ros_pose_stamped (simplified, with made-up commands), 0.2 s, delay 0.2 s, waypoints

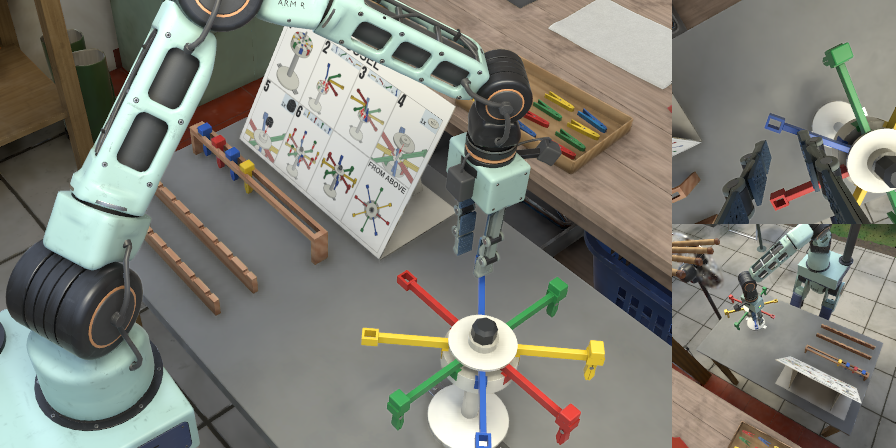R 546 -86 217, 0 0 -100, -12 -99 0, 36. Base. Camera -121 -688 1152, 41 57 -71, 82 -58 0
pose: {position: {x: 0.5457, y: -0.0862, z: 0.2169}, orientation: {x: 0.998, y: -0.060, z: 0.000, w: 0.000}}
gripper: {position: 0.0363}
base: {forward: 0.0000, left: 0.0000, turn_left: 0.000}

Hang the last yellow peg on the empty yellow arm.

pose: {position: {x: 0.5288, y: 0.0137, z: 0.2045}, orientation: {x: 0.991, y: 0.136, z: -0.003, w: -0.001}}
base: {forward: 0.0000, left: 0.0001, turn_left: 0.000}
